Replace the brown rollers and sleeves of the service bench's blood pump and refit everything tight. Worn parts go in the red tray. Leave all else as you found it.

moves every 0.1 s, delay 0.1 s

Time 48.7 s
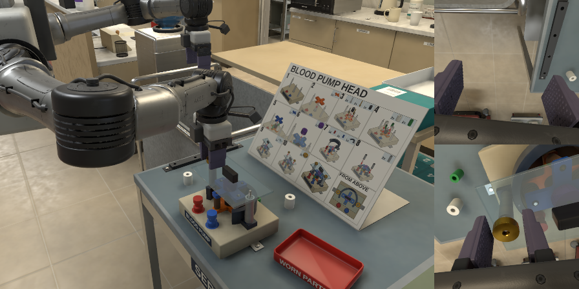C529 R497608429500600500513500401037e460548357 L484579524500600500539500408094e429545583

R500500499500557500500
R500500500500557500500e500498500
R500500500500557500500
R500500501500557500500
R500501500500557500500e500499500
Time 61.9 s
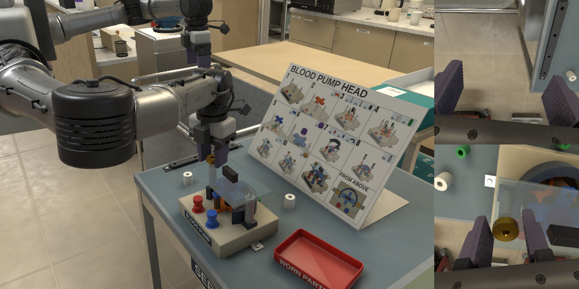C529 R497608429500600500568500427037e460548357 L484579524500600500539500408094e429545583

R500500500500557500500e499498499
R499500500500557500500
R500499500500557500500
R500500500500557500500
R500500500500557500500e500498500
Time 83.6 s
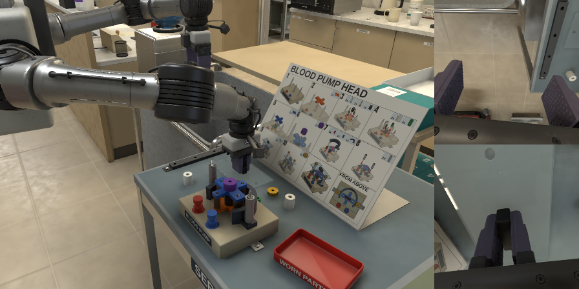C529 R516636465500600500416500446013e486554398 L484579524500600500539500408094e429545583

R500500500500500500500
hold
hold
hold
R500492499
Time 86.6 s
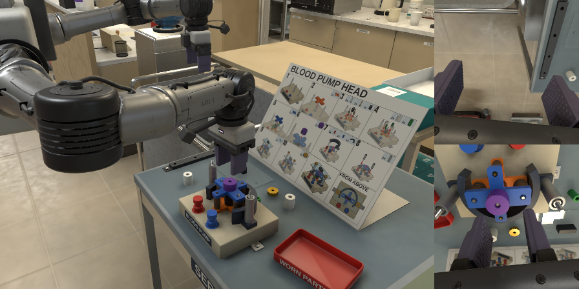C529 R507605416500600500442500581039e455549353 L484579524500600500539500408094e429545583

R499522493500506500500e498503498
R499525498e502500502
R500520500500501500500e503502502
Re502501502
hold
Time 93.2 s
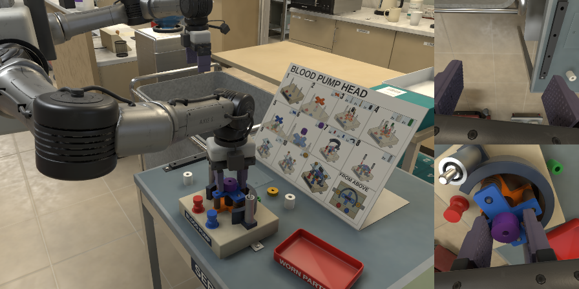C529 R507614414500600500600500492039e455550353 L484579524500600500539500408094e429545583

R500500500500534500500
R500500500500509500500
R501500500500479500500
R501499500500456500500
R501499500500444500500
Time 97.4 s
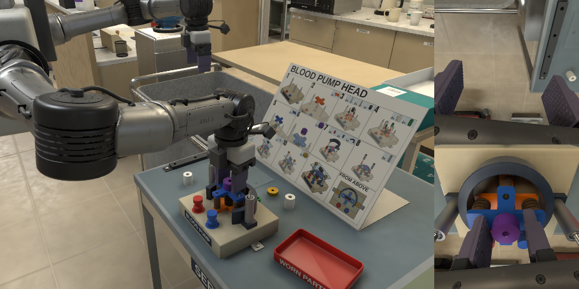C529 R507614414500600500569500427039e455550353 L484579524500600500539500408094e429545583

R500500500500524500500
R500500500500545500500
R500500500500555500500e501498501
R499500500500556500500
R500500500500557500500
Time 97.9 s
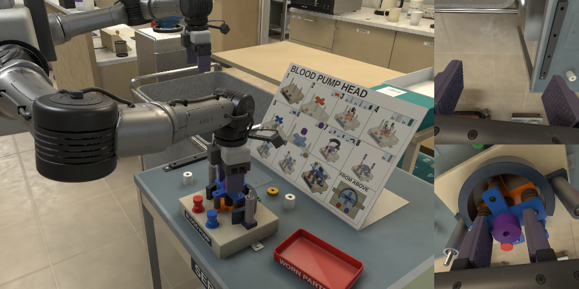C529 R507614414500600500512500401039e455550353 L484579524500600500539500408094e429544583

R500501500500557500500
R500500500500557500500e501499501
R500500500500557500500
R500500500500557500500
R500500500500558500500e500498501
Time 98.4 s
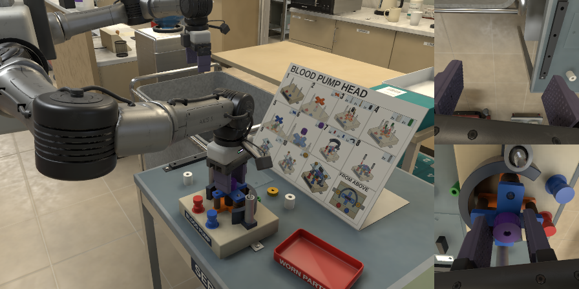C529 R507614414500600500420500440039e455550353 L485579524500600500539500408094e429544584

R500500500500558500500
R500499500500557500500
R500500500500557500500
R500501500500557500500
R500500500500557500500e500497500
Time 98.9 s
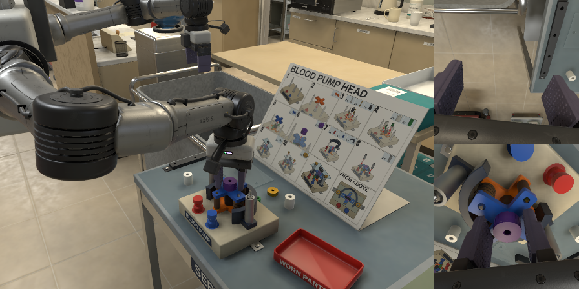C529 R507614414500600500413500549039e455551353 L484579524500600500539500408094e429545583

R500500500500557500500
R500500500501557500500
R500500500501557500500
R500500500500557500500e500499500
R500500500500557500500
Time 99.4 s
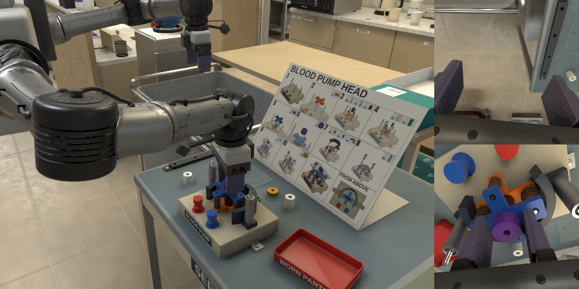C529 R507614414500600500488500599039e455550353 L484579524500600500539500408094e429545583

R500500500500557500500
R500500500500557500500
R500500500500557500500e501499501
R500500500500558500500
R500500500500557500500
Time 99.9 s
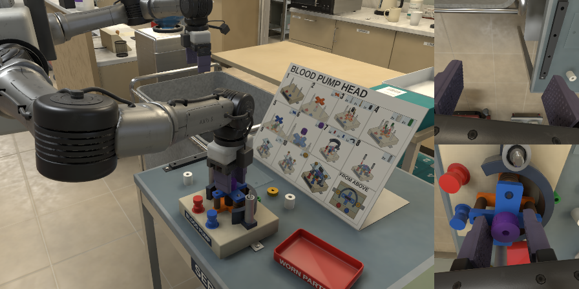C529 R507614414500600500580500561039e455550353 L484579524500600500539500408094e429544584

R500500500500557500461e500497501
R500500500500557500500
R500499500500554499500
R500500500500534500500
R501500500500509500500
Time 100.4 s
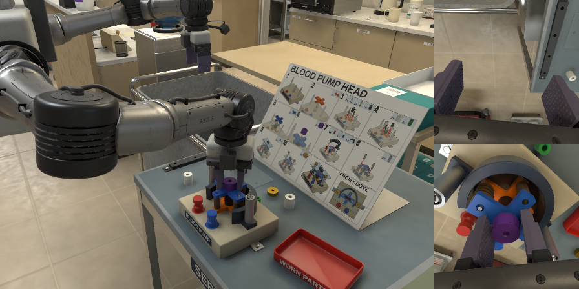C529 R506614414500600500594500467029e455550353 L484579524500600500539500408094e429545583

R501500500500479500500
R501499500500456500500
R501499500500444500500e500498500
R501499500500442500500
R501499500500442500500
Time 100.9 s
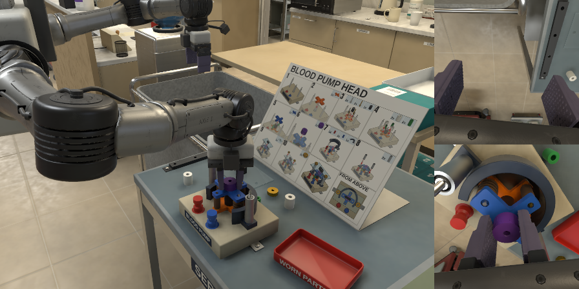C529 R506614414500600500594500534028e455550353 L484579524500600500539500408094e429545583

R501499500500442500500
R501499500500442500500e500499500
R501499500500442500500
R501499500500442500500
R501499500500443500500
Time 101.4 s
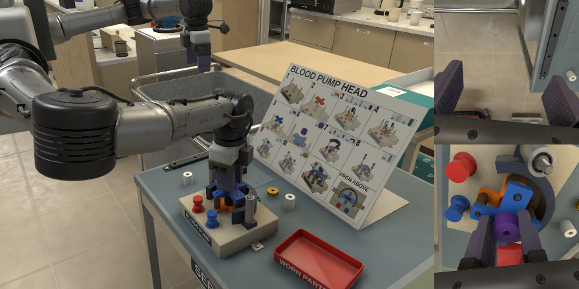C529 R506614414500600500517500599028e455550353 L484579524500600500539500408094e429545583

R501500500500443500500e501499501
R501500500500443500500
R501500500499443500500
R501500501499443500500e501499501
R501500501500443500500
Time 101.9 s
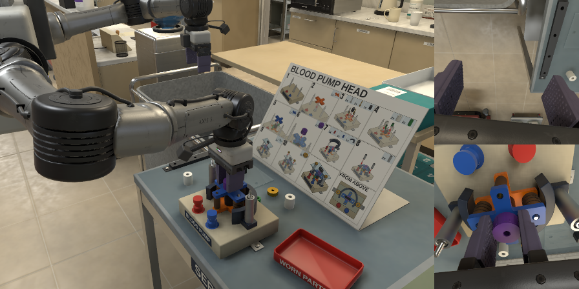C529 R506614414500600500431500572028e455550353 L484579524500600500539500408094e429544584

R501500501500442500500
R501500501500442499500e500497501
R501500501500443499500
R501500501500443500500
R501500501500443500500
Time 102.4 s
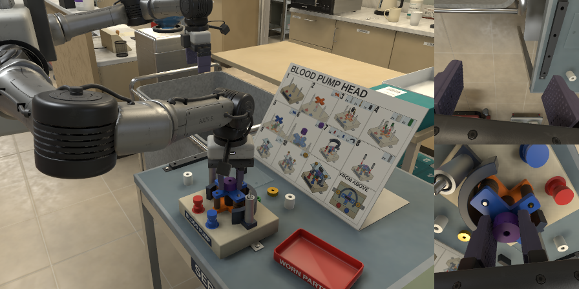C529 R506614414500600500406500466028e455550353 L484579524500600500539500408094e429545583

R501500501500443500500
R501500501500443500500e500498500
R501500501500443500500
R501500501500442500500
R501500501500442500500
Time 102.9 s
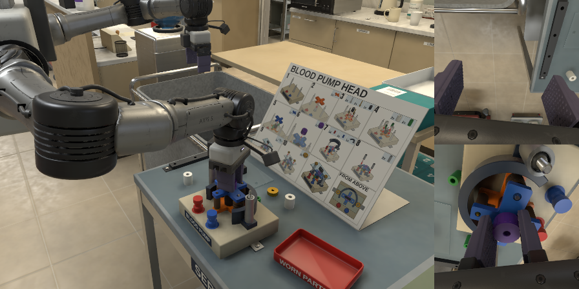C529 R507614414500600500482500402028e455550353 L484579524500600500539500408094e429545583

R501500500500443500500e500498500
R501500500500443500500
R501500500500447500500
R501500500500466500500
R501500500500487500500
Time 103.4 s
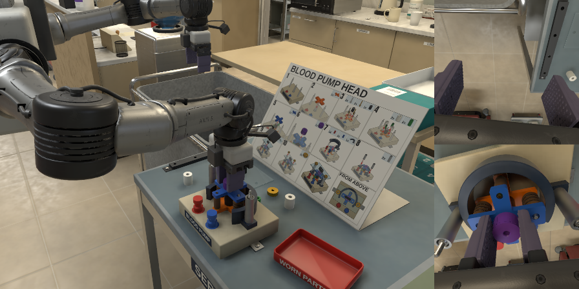C529 R507614414500600500564500424028e455550353 L484579524500600500539500408094e429545583

hold
hold
R501500500500500500511
hold
hold
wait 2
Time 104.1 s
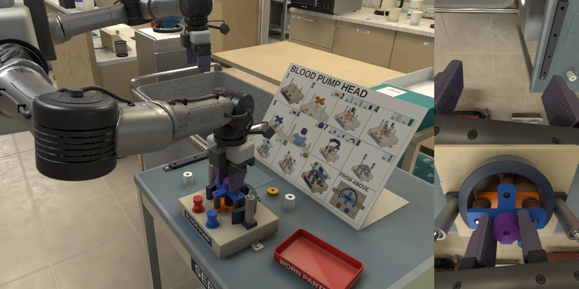C529 R507614414500600500569500427031e455550353 L484579524500600500539500408094e429545583

hold
R499500500500504500500
R499500500500524500500
R500500500500545500500e500499500
R500500500500555500500
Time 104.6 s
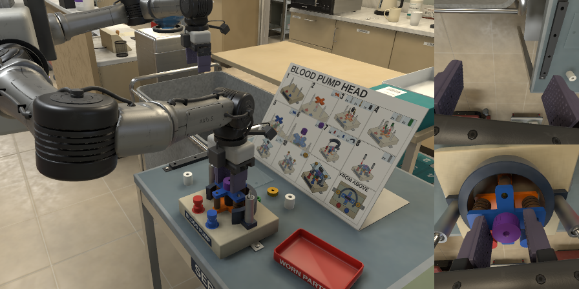C529 R507614414500600500541500409039e455550353 L484579524500600500539500408094e429545583

R500500500500556500500
R500500500500557500500e500500500
R500500500500557500500
R500500500500557500500
R500501500500558500500e500499500
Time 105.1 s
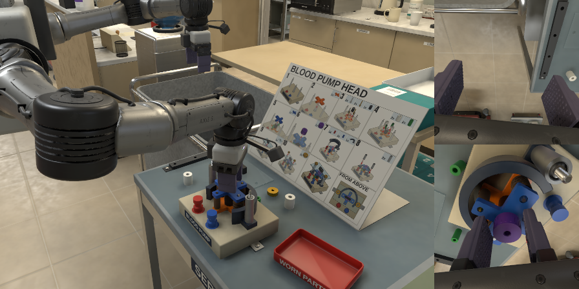C529 R507613414500600500451500413039e455550353 L484579524500600500539500408094e429545583

R500500500500558500500
R500499500500557499500
R500501500500557500500e500498501
R500500500500557500500
R500499500500557500500
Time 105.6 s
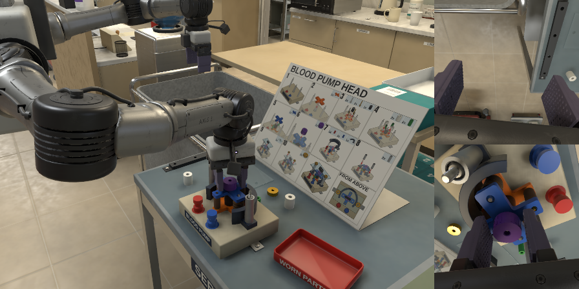C529 R507614414500600500400500509039e455550353 L484580524500600500539500408094e429545583

R500500500500557500500
R500501500500557500500
R500500500500557500500e500498500
R500500500500557500500
R500500500500557500500
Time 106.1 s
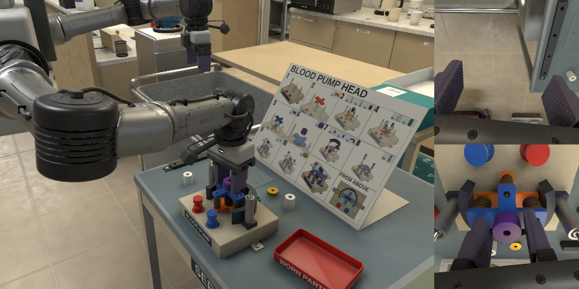C529 R507614414500600500448500586039e455550353 L484579524500600500539500408094e429545583

R500500500501558500500
R500500500501557500500e500497501
R500500500500557500500
R500499500500557500500
R500500500500557500500
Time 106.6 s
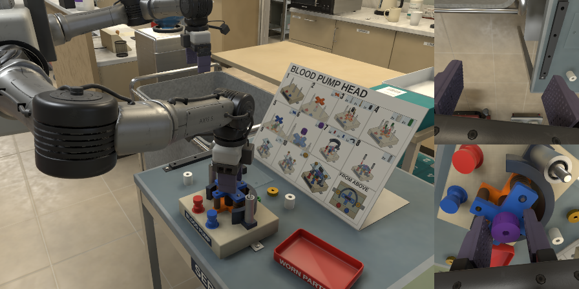C529 R507614414500600500548500588039e455550353 L484579524500600500539500408094e429545583

R500500500500557500500
R500500500500557500500e501498501
R500500500500557500461
R500500500500557500500
R500501500500554500500
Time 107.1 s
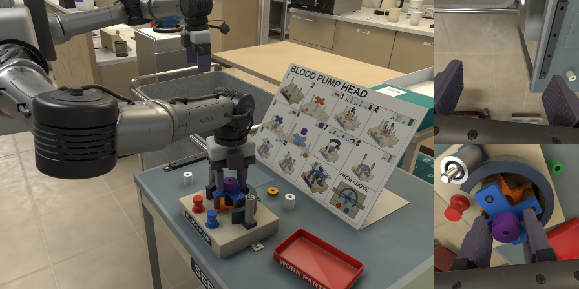C529 R507614414500600500600500492039e455550353 L485579524500600500539500408094e429545583

R500500500500534500500
R500500500500509500500
R500499500500479500500
R501498500500456500500e500498500
R501498500500445500500
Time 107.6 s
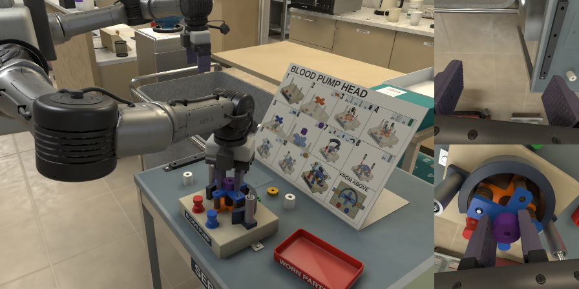C529 R506614414500600500599500484028e455550353 L484579524500600500539500408094e429545583

R501498500500443500500
R501498500500442500500e500499500
R501499500500443500500
R501499500500443500500
R501499500500443500500e500497501
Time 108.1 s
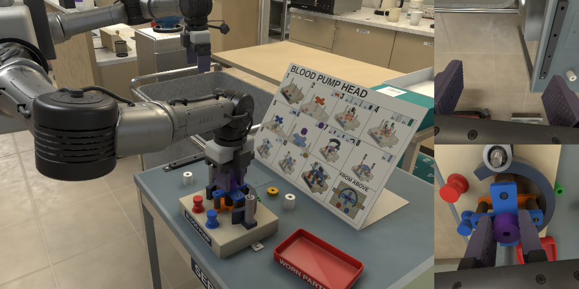C529 R506614414500600500564500577028e455550353 L484579524500600500539500408094e429544584

R501499500500443500500
R501499500500442500500
R501499500500443500500
R501499500500443500500
R501499501500443500500e501498501
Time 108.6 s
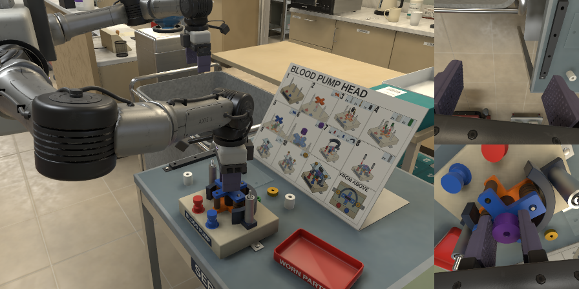C529 R506614414500600500456500590028e455550353 L484579524500600500539500408094e429545583

R501499501500442500500
R501499501500443500500
R501499501500443500500
R501499501500443500500e501499501
R501499501500443500500
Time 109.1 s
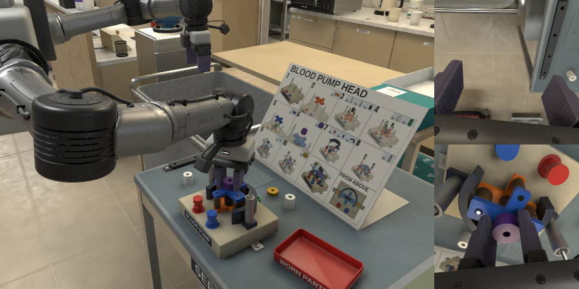C529 R506614414500600500401500517028e455550353 L484579524500600500539500408094e429545583

R501499501500443500500
R501499501500442500500e501499501
R501499501500442500500
R501499501500443500500
R501499501500443500500e500497501
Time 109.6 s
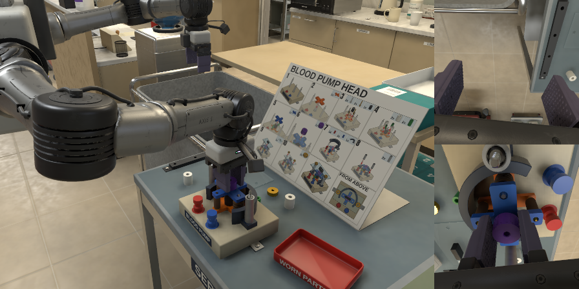C529 R507614414500600500436500423028e455550353 L484579524500600500539500408094e429544584

R501499501500443500500
R500499501500442500500
R501499501500442500500
R501499500500443500500
R501499500500447499500e500498500
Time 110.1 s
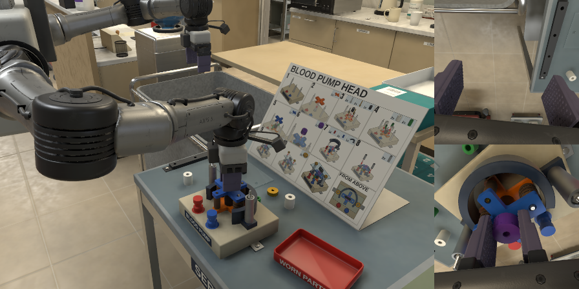C529 R507614414500600500534500406028e455551353 L484579524500600500539500408094e429545583

R501499500500466499500
R501499500500487500500
hold
hold
R501499500500501499511
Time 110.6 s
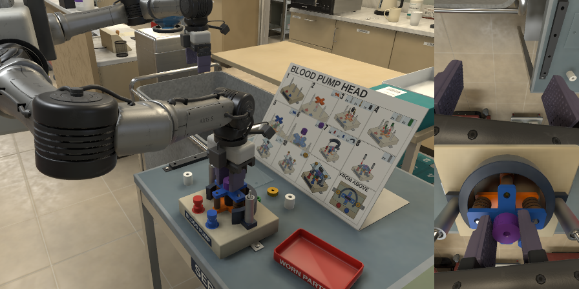C529 R507614414500600500569500427028e455550353 L484579524500600500539500408094e429545583

hold
R501499500500500500500
R500500500
R499501500500504500500
R499501500500523500500
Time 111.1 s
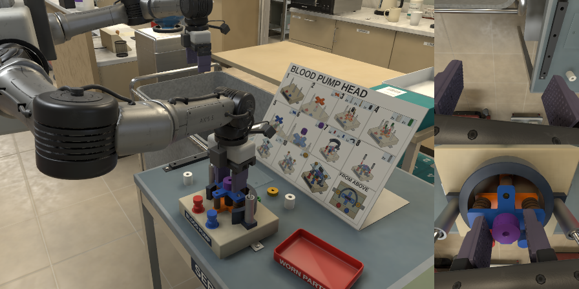C529 R507613414500600500567500426039e455550353 L484579524500600500539500408094e429545583

R500500500500543500500
R500500500500554500500
R500500500500556500500e500498500
R500500500500556500500
R500500500500555500500
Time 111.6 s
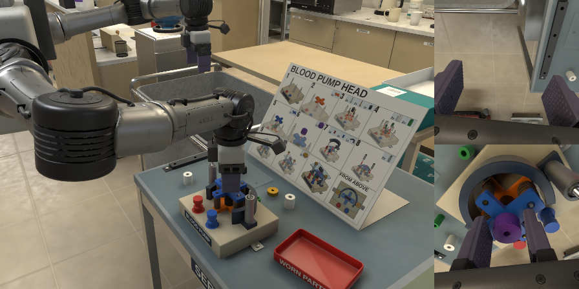C529 R507613414500600500473500404039e455550353 L484579524500600500539500408094e429544584

R500500500500556500500
R500500500500556500500e500497501
R500500500500556500500
R500499500500556500500
R500500500500556500500
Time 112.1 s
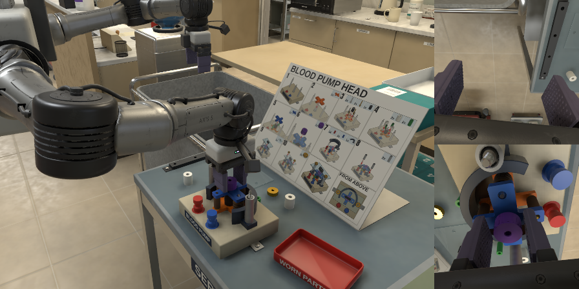C529 R507613414500600500404500473039e455550353 L484579524500600500539500408094e429545583

R500500500500556500500
R500500500500556500500e500498500
R500500500500556500500
R500500500501556500500
R500500500501556500500
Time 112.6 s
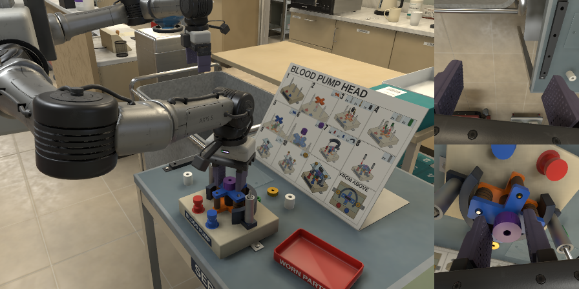C529 R507613414500600500420500561039e455550353 L485579524500600500539500408094e429545583

R500500500500556500500e500498500
R500500500500556500500
R500500500500556500500
R500501500500556500500
R500500500500556500500e500499500
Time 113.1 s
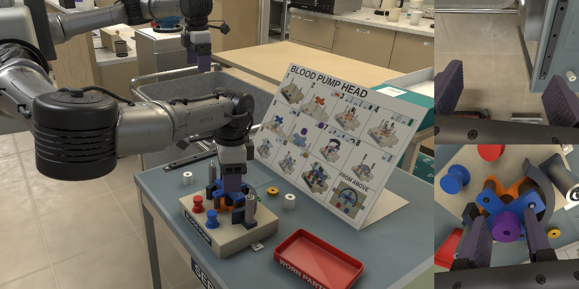C529 R507614414500600500520500598039e455550353 L484579524500600500539500408094e429545583

R500499500501556500500
R500499500501556500500
R500500500500555500500e500499500
R500501500500555500500
R500500500500556500461
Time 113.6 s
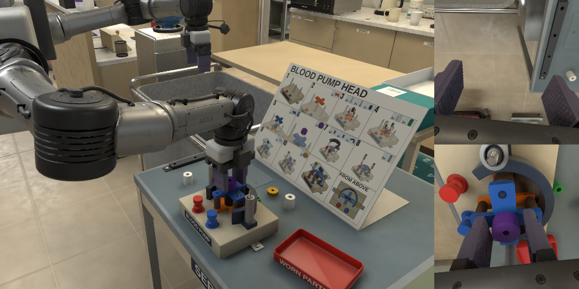C529 R507613414500600500590500543039e455550353 L484579524500600500539500408094e429544584

R500500500500556500500
R500500500500552500500e500497501
R500500500500534500500
R501499500500509500500
R501499500500479500500
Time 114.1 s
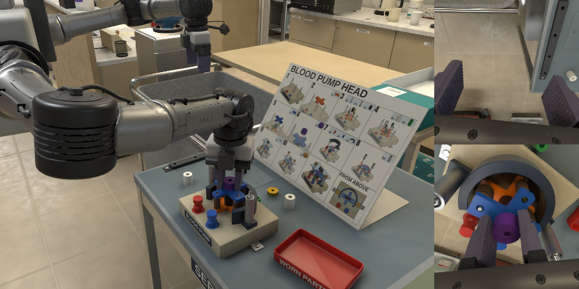C529 R506614414500600500597500476028e455550353 L484579524500600500539500408094e429545583

R501499500500457499500
R501499500500446500500
R501499500500444500500e500498500
R501499500500444500500
R501499500500444500500
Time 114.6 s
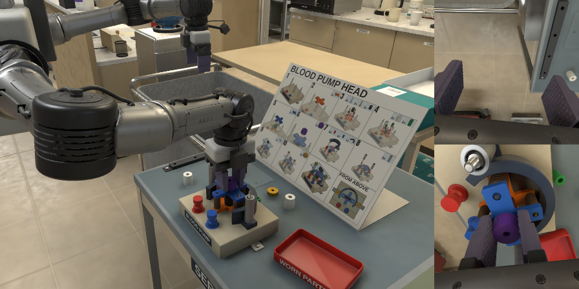C529 R506614414500600500579500562028e455550353 L484579524500600500539500408094e429545583

R501499500500444500500
R501499500500444500500e500499500
R501499500500444500500
R501499500500444500500
R501499500500444500500
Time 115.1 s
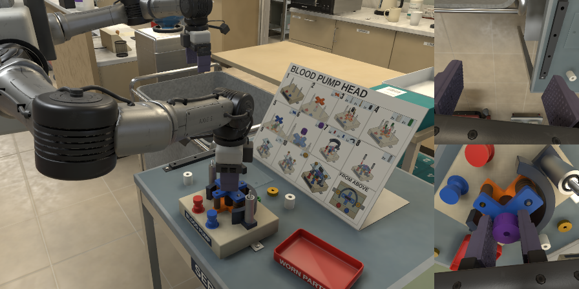C529 R506614414500600500488500599028e455550353 L484579524500600500539500408094e429545583

R501499500500444500500e500499500
R501499500500444500500
R501499501500444500500
R501499500500444500500e500497501
R501499500500444500500
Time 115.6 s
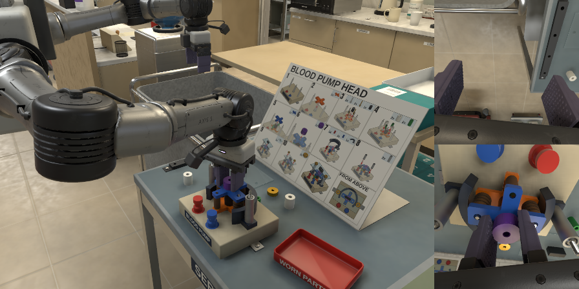C529 R506614414500600500405500532028e455550353 L484580524500600500539500408094e429545583

R501499500500444500500
R501499501500444500500
R501499501500444500500
R501499501500444500500e501498501
R501499500500444500500
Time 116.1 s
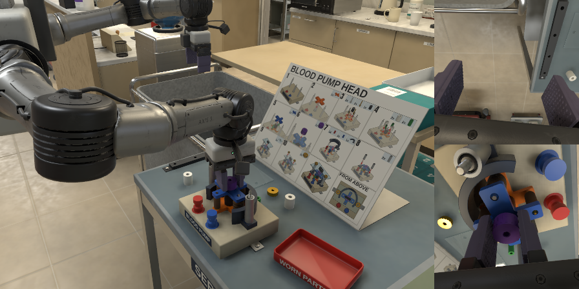C529 R506614414500600500417500444028e455550353 L484579524500600500539500408094e429545583

R501498500500444500500
R501497500499444500500
R501496500499444500500e501498501
R501495501500444500500e500497500
R500497500500444500500e500499500
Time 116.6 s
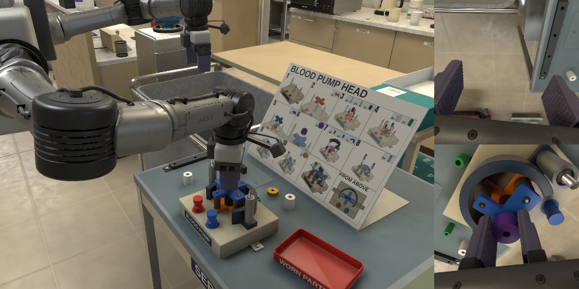C529 R507612414500600500504500400027e455550353 L484579524500600500539500408094e429545583

R500499500500444500500
R500500500500448500500
R500501500500467500500
R500500500500487500500
hold
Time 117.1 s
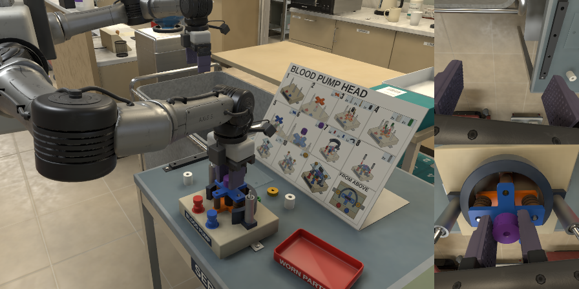C529 R507612414500600500568500427027e455550353 L484579524500600500539500408094e429544584

hold
R502487500
R504477500500501500500
R513484499500507500500e504492504
R523500498500513500500e511492510
